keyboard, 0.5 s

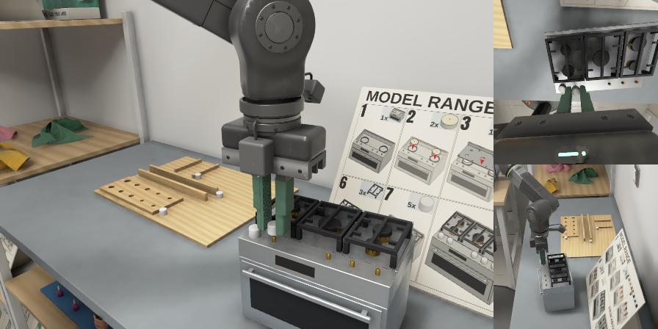R 23 235 415, 0 100 0, 83 0 -55, 15. Base. Camera 393, -1 36 93, 100 4 0

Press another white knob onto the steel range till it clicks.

> d1 f9 w1 x15
